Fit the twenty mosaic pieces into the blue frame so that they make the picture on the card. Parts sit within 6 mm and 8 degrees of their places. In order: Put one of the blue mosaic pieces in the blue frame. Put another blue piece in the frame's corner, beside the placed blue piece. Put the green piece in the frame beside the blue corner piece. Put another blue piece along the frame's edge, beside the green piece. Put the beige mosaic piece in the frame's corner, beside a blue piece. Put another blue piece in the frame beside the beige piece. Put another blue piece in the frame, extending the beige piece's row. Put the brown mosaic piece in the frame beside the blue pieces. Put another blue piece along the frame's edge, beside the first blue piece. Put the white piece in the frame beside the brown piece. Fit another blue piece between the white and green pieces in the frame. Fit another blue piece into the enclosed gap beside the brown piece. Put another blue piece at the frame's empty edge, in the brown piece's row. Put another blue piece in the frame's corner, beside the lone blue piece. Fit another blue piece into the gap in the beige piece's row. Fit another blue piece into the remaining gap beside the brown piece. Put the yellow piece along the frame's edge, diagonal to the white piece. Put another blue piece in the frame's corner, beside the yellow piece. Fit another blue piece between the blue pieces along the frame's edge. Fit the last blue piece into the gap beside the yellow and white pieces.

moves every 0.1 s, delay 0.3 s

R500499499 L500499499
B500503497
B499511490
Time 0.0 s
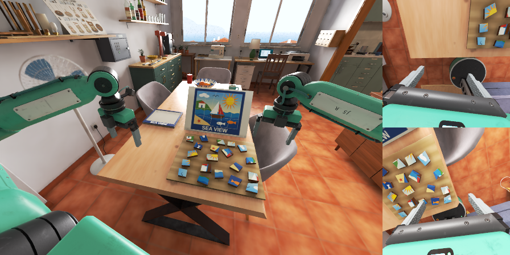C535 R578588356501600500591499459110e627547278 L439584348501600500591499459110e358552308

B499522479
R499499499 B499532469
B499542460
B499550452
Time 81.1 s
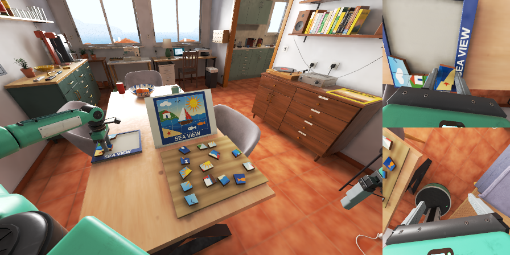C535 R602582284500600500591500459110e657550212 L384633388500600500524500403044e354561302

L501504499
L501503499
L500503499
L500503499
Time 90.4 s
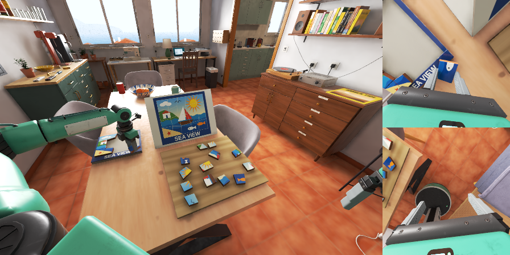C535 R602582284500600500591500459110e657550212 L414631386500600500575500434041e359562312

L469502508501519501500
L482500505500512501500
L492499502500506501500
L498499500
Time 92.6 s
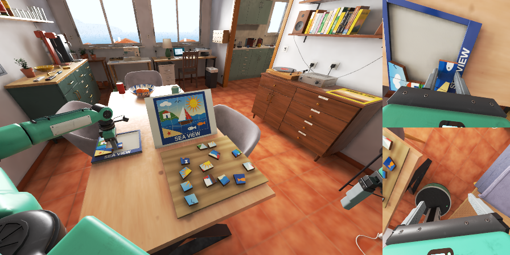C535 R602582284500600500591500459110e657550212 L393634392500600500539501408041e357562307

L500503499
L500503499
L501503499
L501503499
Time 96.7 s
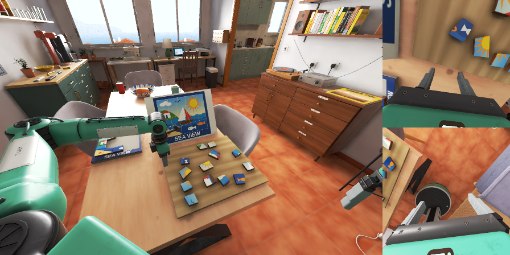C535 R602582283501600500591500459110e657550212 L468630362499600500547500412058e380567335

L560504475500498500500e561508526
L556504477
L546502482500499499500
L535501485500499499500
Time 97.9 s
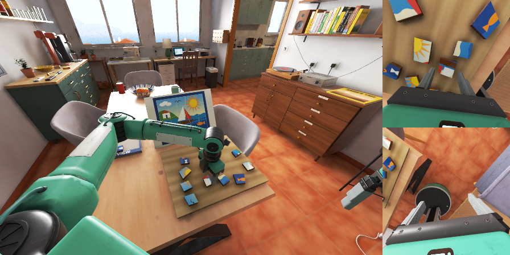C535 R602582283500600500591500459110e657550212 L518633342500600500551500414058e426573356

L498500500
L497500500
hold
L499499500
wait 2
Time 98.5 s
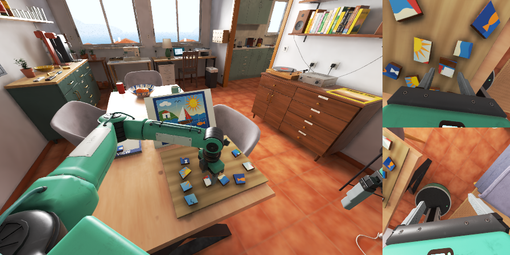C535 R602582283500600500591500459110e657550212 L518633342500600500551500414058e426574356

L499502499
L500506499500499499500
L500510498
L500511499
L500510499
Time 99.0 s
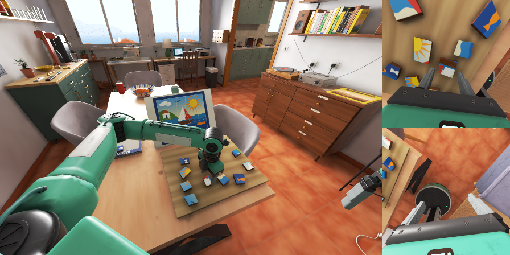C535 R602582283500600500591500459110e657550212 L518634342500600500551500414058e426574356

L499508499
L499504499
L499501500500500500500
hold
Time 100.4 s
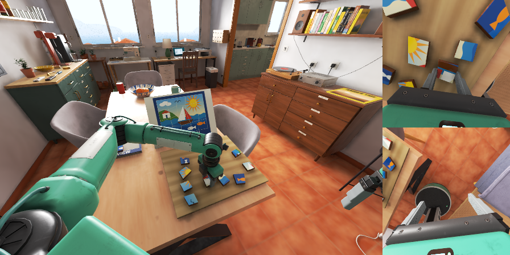C535 R602582283500600500591500459110e657550212 L518639341500600499552499415045e426577355

L491481503500503500500e492487500
L480485509500507500500
L464491517500513500500
L449495523500517500500
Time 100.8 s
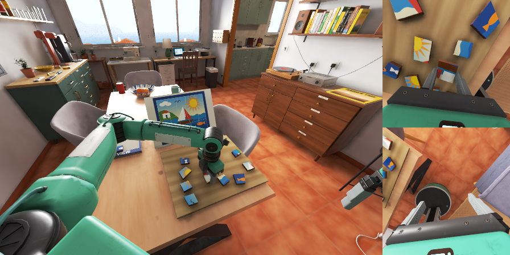C535 R602582283500600500591500459110e657550212 L517632342501600499552499414045e425574356

L440498527500520500500
L438499528500521501500
L438499529500522501500e447492473
L439499529500522500500e451490471
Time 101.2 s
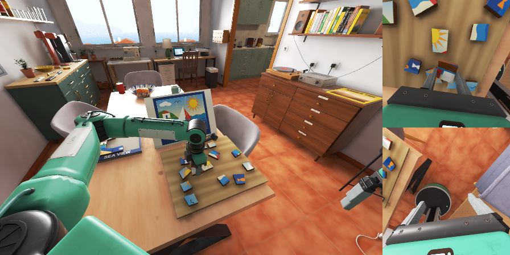C535 R602583283500600500591500459110e657551211 L500629350501600499533499406045e410570352

L438499529501522500500e455492469
L438499529501522501500e460495469
L438499529500522501500e465495470
L438499529500522501500e472494473
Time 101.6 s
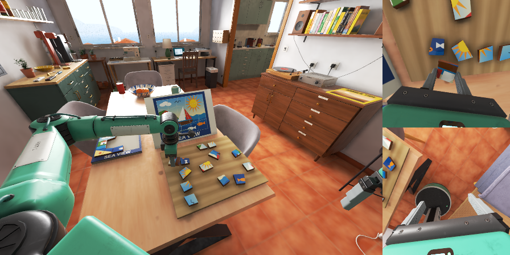C535 R602583283500600500591500459110e657550212 L471629364501600500497500400045e382566337

L438499529500522500500
L439499529501522500500
L439501528501522500500
L439503528501522500500
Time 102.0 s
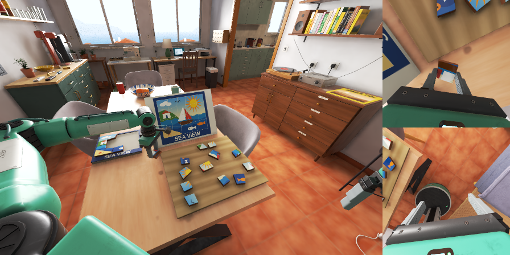C535 R602583283500600500591500459110e657551212 L448629376500600500469500405045e371565327

L439504529500522501500
L439504529500522501500
L442504528501521500500
L445504526501520500500
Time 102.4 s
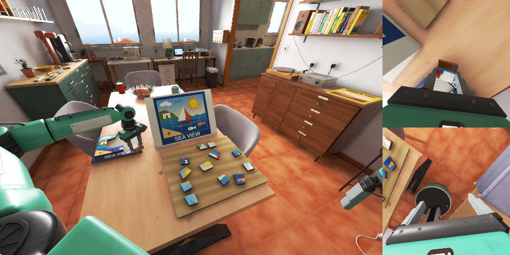C535 R602583284500600500591500459110e657551212 L421630389501600500440500420045e363564317

L455503521501516500500
L468501516501512501500
L482500509501508501500
L492499504
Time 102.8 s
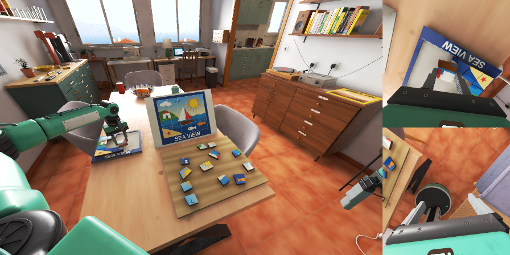C535 R602583283500600500591500459110e657551212 L396633400501600500419500441045e361564315

L497499501500501500500
hold
hold
hold
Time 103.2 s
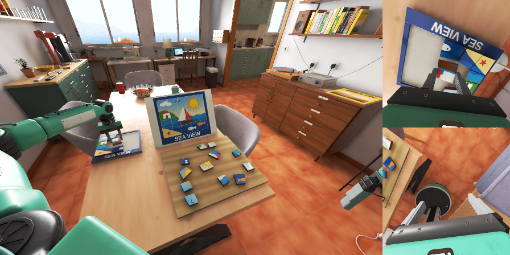C535 R602583283500600500591500459110e657551212 L388633404500600501414500449045e362564315

hold
L501498498
L502497498
L502497498
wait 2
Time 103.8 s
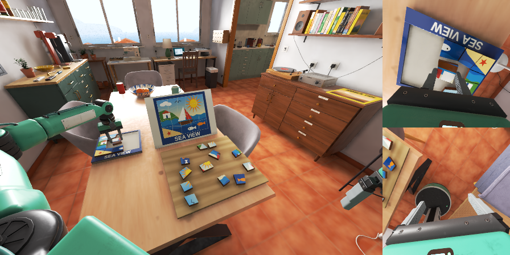C535 R602583283501600500591500459110e657550212 L389633404500600500414500449045e362564315

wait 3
L501499499501500500500
L501501498
L500502498501499500500
L500503498
L500503499
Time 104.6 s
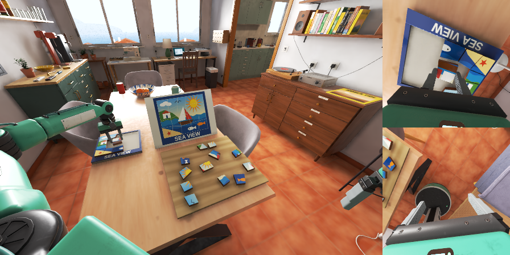C535 R602583283501600500591500459110e657550212 L389633404500600501414501449045e362564315

L501503499
L501503499
L500504499
L500504499
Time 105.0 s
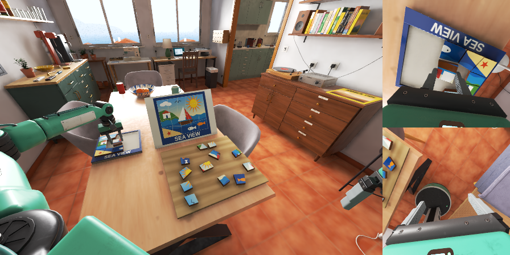C535 R602583283501600500591500459110e657551212 L389635404500600502414501449045e362564315

L500503499
L501503499
L501503499
L501503499
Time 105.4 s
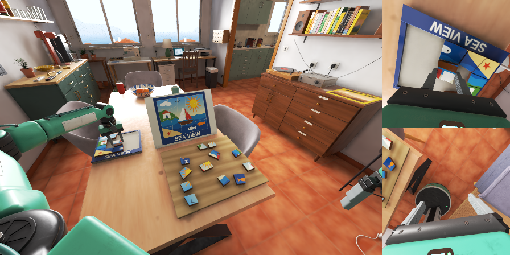C535 R602583283501600500591500459110e657551212 L389637404500600501414501449045e362565315

L500503498
L500498499
hold
hold
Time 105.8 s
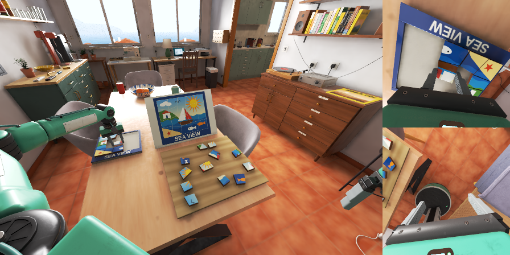C535 R602583283500600500591500459110e657551212 L389639404500600502414501449045e362565316

hold
hold
hold
L501499498500500500510
L500499498500500500508
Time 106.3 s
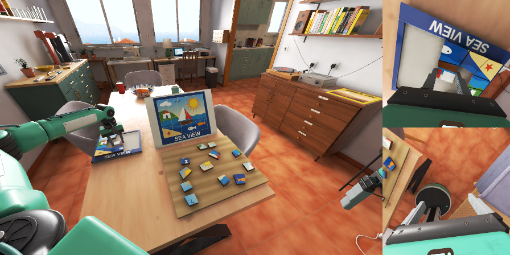C535 R602583283500600500591500459110e657550212 L389639404500600502414501449045e362565315

hold
L500498499
hold
hold
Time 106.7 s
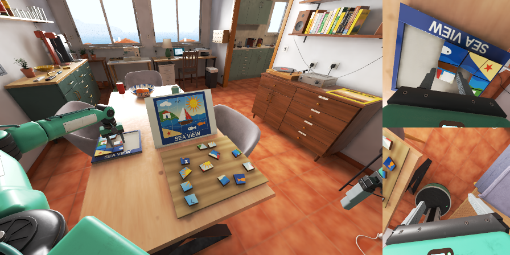C535 R602583283500600500591500459110e657550212 L389639404500600501414501449053e362565315

L501494499
L501489499
L501484498500499500500
L504481495500497500500
L514483488500489500500
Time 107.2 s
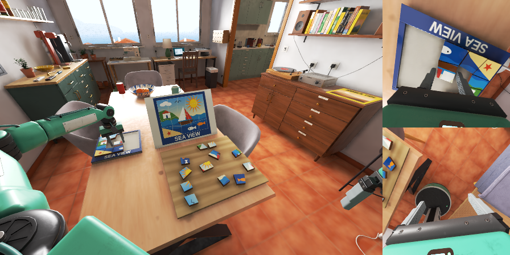C535 R602583283501600500591500459110e657550212 L389637404500600501414501449053e362565315

L525487481500481500500
L533491474500473500500
L539495469500468500500
L542498467499467500500
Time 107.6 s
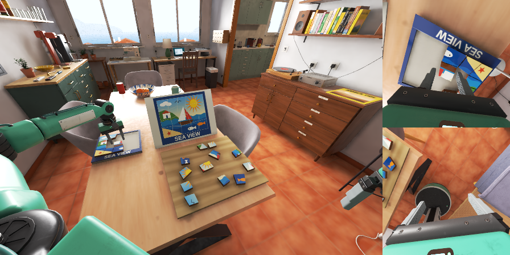C535 R602583283501600500591499459110e657551212 L395631399500600502423501436053e360564312

L542499467499467500500
L542500468500466500500
L542500467500465499500
L542499467499466499500
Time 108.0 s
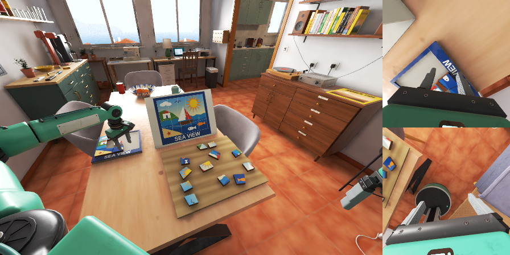C535 R602583284500600500591500459110e657550212 L410630388500600501456501410053e358563310

L542499467499466499500
L542500468500466499500
L542500468500466499500e511503516
L542499467499466500500e513502519
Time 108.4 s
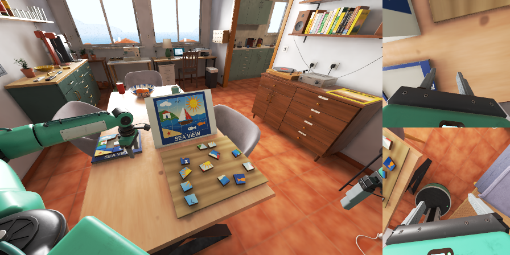C535 R602583284500600500591500459110e657550212 L428630374500600501505501400053e359564311

L542499468499466500500
L542500468500466499500
L542500468500466499500
L541500467500466499500
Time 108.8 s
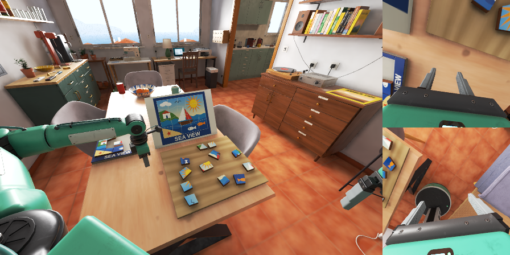C535 R602583284501600500591500459110e657551212 L446630360500600500553500415053e363565317

L542500467500466500500
L542501468500466500500e533509531
L542503468500466499500
L542503468500466499500
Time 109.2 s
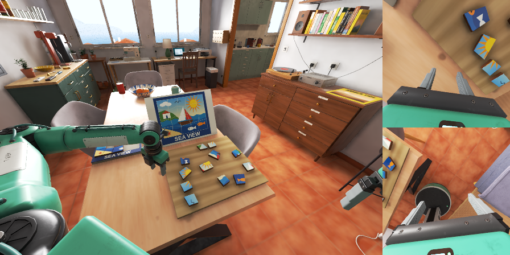C535 R602583284500600500591500459110e657551212 L464630346500600500588500452053e372569327

L542504467499466499500
L540504469499467499500
L537504471500469499500
L531503476500474499500e541511516
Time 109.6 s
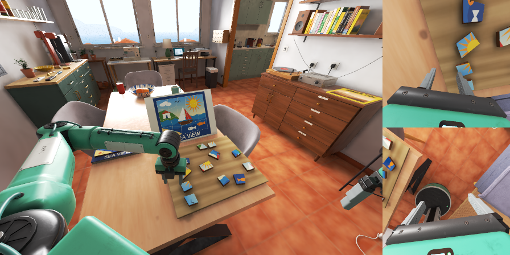C535 R602583283500600500591500459110e657550212 L482631333500600500600500500053e388574340

L523502481500480500500
L514500489500488500500
L506500494500495499500
L501500498500498499500
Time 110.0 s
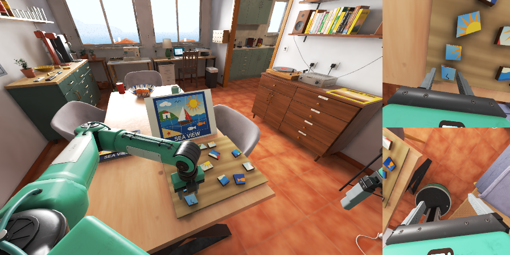C535 R602583283500600500591500459110e657550212 L497633322500600499591500541053e407580349

hold
hold
hold
hold
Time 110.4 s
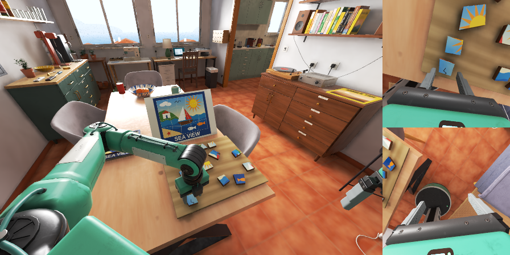C535 R602583283500600500591500459110e657550212 L500633319500600499588500548053e412582351

hold
L498500500
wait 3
L499502499
L499506499
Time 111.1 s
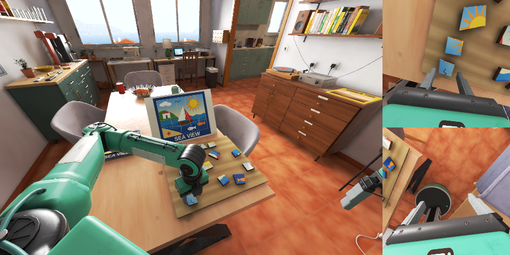C535 R602583283500600500591500459110e657551212 L500634320500600499588500548053e412582351

L499510499
L499512498
L499510498
L499507499
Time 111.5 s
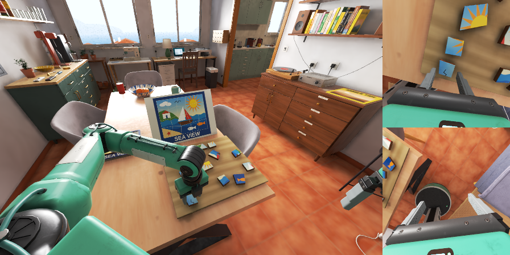C535 R602583283500600500591500459110e657551212 L499635320500600499588500548053e412583351

L500504500
L500502500
hold
hold
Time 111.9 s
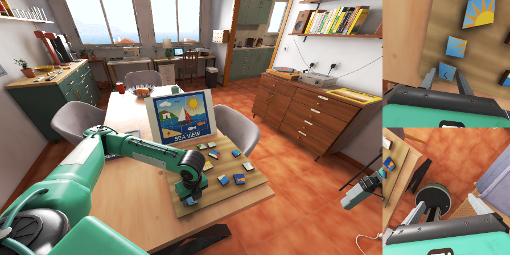C535 R602583283500600500591500459110e657550212 L499640319500600499588500548053e411585350

L499499499499500500474
hold
L499499499500500500500
hold
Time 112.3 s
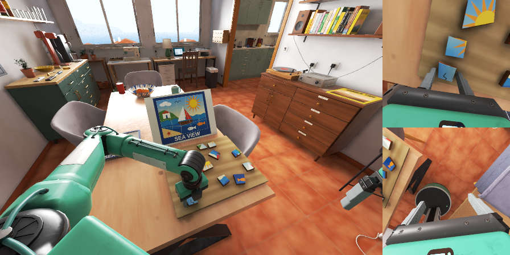C535 R602583283500600500591500459110e657550212 L499640319500600499588500548053e411585350

hold
hold
L500494500
L499488500
L499482499
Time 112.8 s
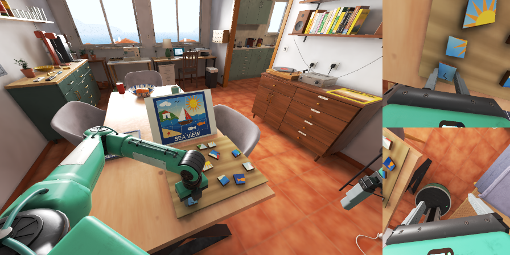C535 R602583283500600500591500459110e657551212 L499640319500600498588501548039e411585350

L498479500500501500500
L492481505500503500500
L484485513500507500500
L470491525500513500500
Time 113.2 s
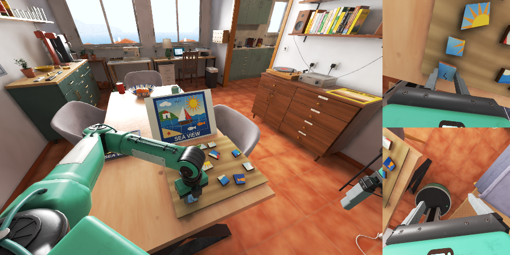C535 R602583283500600500591500459110e657550212 L499634319500600498588500548039e411583350

L458495535500518500500e447483477
L451498541500520500500e443481471
L449499544501521501500e449483469
L449499544501522501500
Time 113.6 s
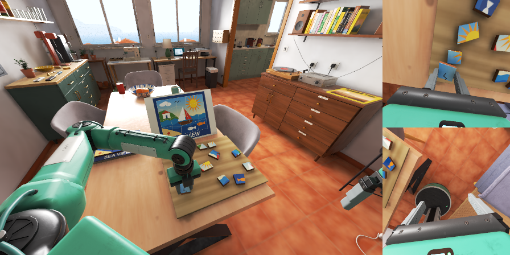C535 R602583283500600500591500459110e657551212 L490629327500600498594500534039e402578348

L449498544500523500500
L448499544500523500500
L449499544501523501500
L450499543501522501500
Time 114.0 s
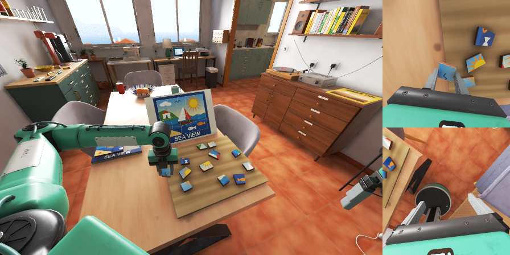C535 R602583283500600500591500459110e657550212 L469629346500600499600500503039e379571334

L450498543500522501500
L449498544500523500500
L449499544501523500500
L450500544501523500500
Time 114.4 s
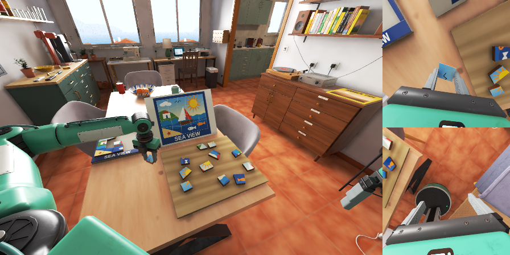C535 R602583284500600500591500459110e657550212 L447629366500600499596500471039e367567322

L451500544501522501500e500497501
L451501544501522501500e503498504
L451502544501523500500e506502508
L451504544500523500500e509502512
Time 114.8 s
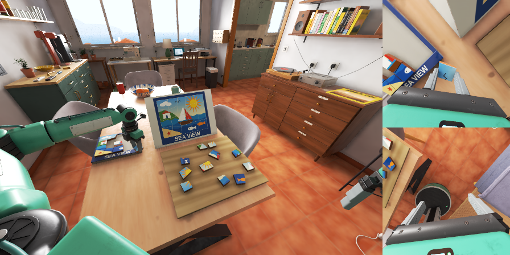C535 R602583284500600500591500459110e657551212 L425629385500600500580500440039e363565316

L451504544501522501500e513505516
L453504543501522501500e517507520
L457505540501521501500e520507522
L465504533501517500500e520503521
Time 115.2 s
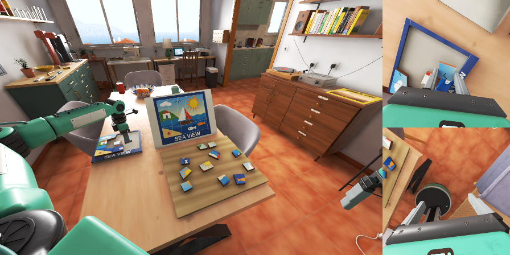C535 R602583283501600500591500459110e657550212 L403631405500600500557500418039e365565319

L474502524501512500500e518503518
L486500515501508501500
L495499507501504501500
hold
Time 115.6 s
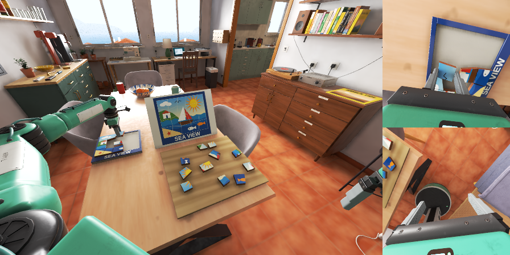C535 R602583283501600500591499459110e657550211 L385633420500600500532500405039e372567327

L501498500
hold
hold
hold
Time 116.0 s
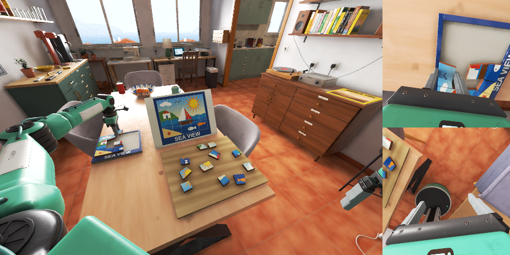C535 R602583283501600500591500459110e657551212 L381633423499600501527501404039e375568330

hold
L502498499
L503498498
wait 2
L500498499
hold
